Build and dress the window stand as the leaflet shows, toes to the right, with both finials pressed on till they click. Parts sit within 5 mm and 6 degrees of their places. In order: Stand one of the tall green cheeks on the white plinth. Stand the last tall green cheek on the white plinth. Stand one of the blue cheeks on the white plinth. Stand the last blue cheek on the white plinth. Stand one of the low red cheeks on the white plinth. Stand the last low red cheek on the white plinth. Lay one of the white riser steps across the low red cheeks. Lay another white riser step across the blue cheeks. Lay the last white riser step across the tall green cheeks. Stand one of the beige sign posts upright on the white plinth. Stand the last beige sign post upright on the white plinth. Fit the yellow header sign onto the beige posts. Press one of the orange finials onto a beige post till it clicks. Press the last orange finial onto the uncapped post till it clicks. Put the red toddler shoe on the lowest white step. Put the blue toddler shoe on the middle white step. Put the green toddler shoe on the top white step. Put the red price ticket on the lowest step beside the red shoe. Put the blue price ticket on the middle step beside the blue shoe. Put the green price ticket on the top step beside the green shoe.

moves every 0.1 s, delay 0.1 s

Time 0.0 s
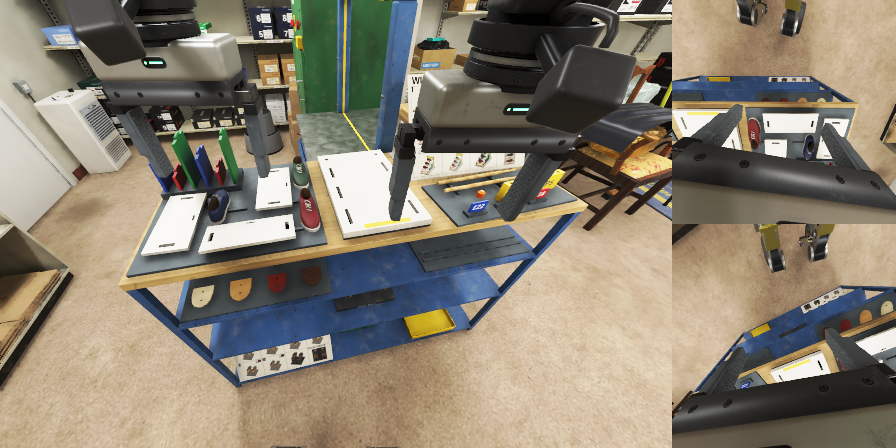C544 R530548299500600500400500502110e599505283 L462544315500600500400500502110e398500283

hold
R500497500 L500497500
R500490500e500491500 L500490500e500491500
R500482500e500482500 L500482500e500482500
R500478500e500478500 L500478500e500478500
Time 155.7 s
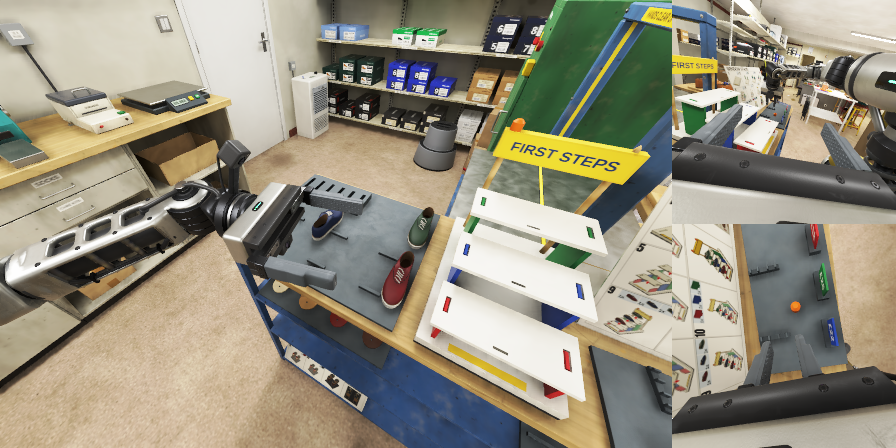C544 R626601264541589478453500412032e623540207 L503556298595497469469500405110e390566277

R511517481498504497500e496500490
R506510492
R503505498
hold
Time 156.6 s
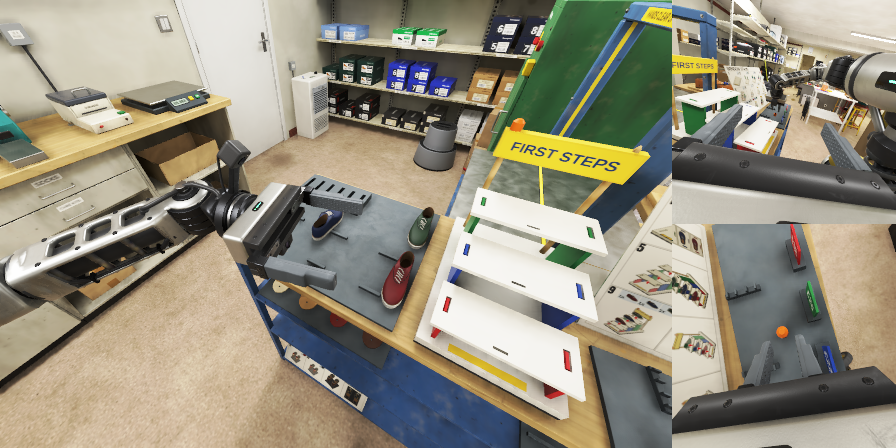C544 R631609257542587474448499414032e623539204 L503556298595497469469500405110e390566277

R511522496
R512524495
R509518496
R505510497501500500468
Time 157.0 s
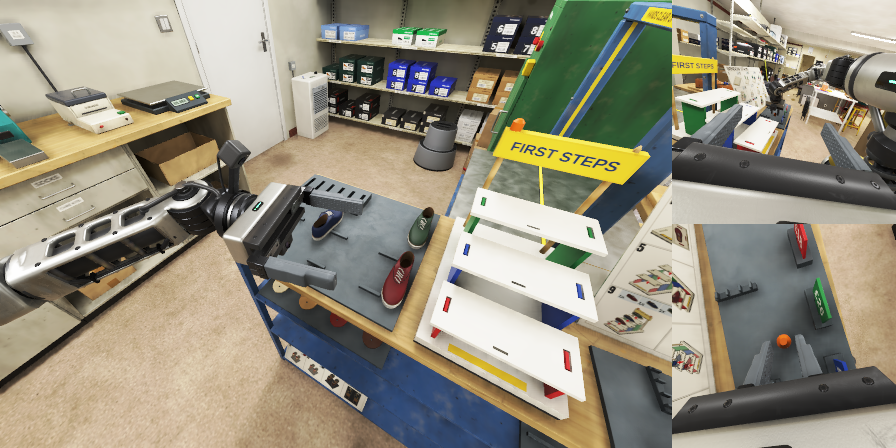C544 R635619255542587473448499414032e623539206 L503556298595497469469500405110e390566277

R502505498
R501503499500500500500
hold
hold
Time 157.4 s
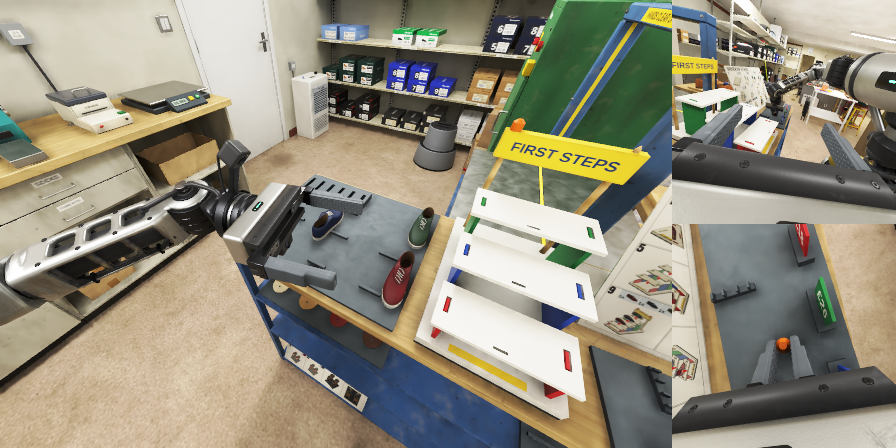C544 R636620254542587474448500415019e623538206 L503556298595497469469500405110e390566277

hold
R501497500
R501492503500499500500
R499483511500497501500
R497475521501494502500e500504501
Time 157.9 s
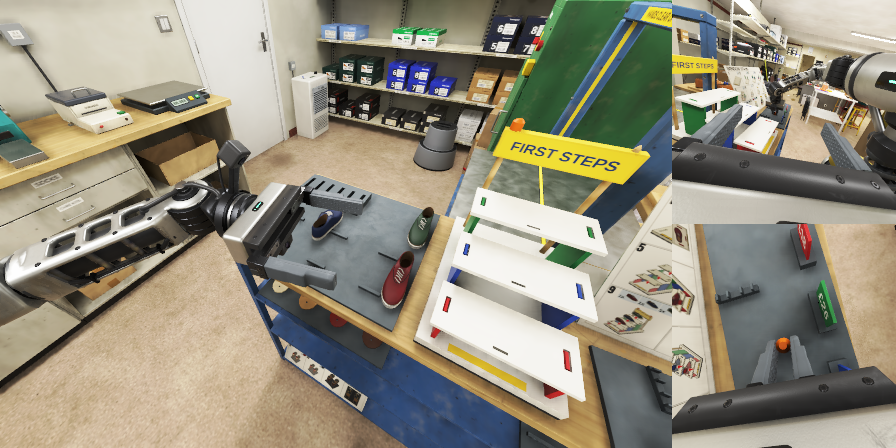C544 R636616256542587475450499413019e623538205 L503556298595497469469500405110e390566277

R497467532501490502500
R497462539501487502500
R496459543501486502500
R495458544502486502500
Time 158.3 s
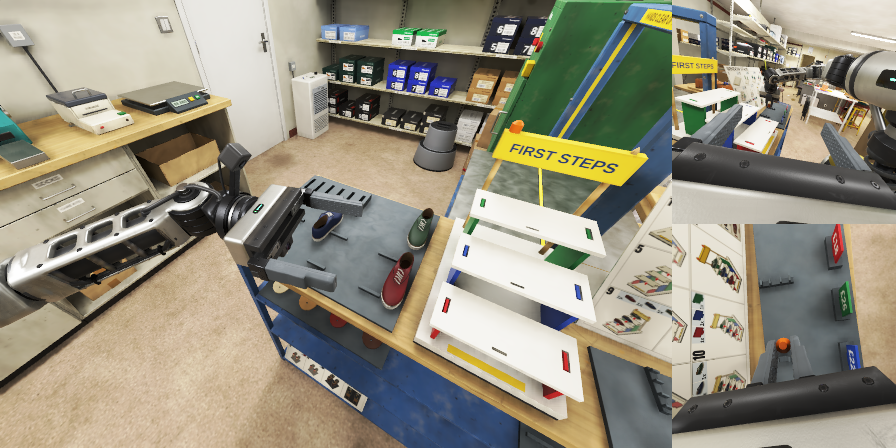C544 R635600273543589484466500406019e625539211 L503557298595497469469500405110e390566277

R495457543501485502500
R496457542501484501500e505498530
R495457542501484501500e504497532
R495456542500484500500
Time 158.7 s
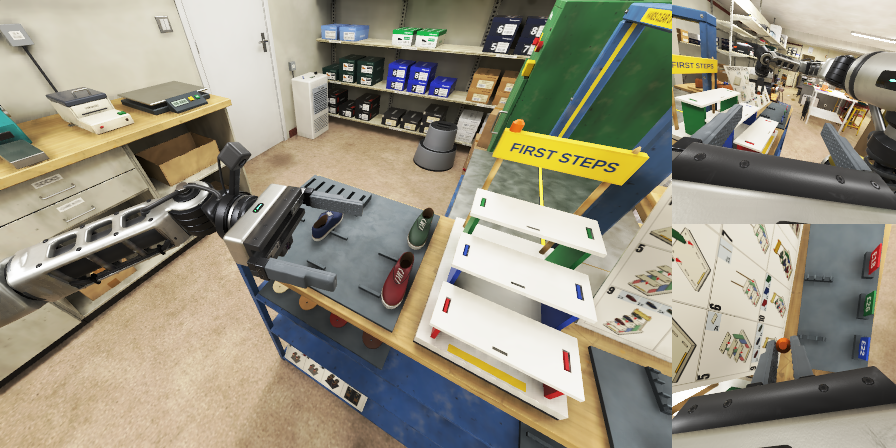C544 R633581291543590496490501401019e627537224 L503556298595497469469500405110e390566277

R495455542500484499500
R495456542500484499500
R494458542500484499500
R493460545501483499500
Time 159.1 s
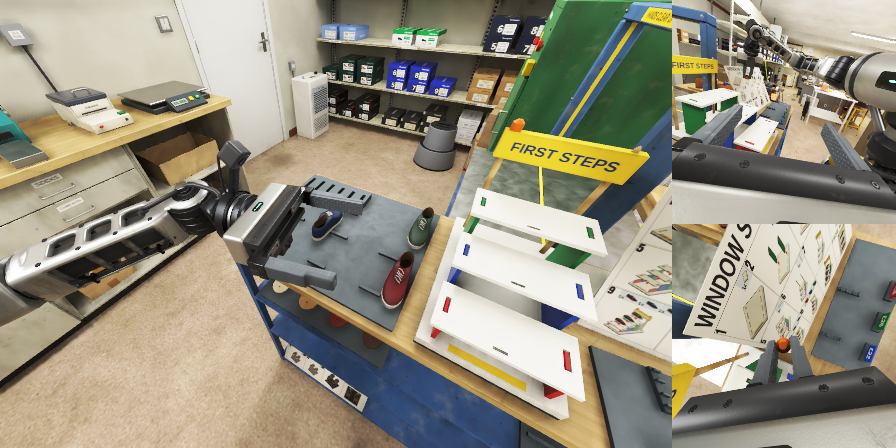C544 R630561310543590506514500401019e627532241 L503556298595497469469500405110e390566277

R492464548501483498500
R491469550501484497500e488480538
R491475550501485496500
R491482546502486497500
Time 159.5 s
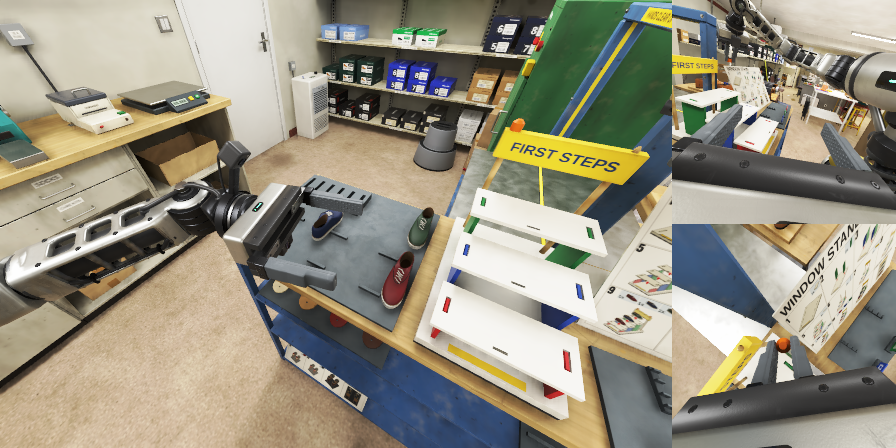C544 R627547332543588517538499408019e622524258 L503556298595497469469500405110e390566277

R493492534502490498500
R496498521502494498500
R499503510
R500506503
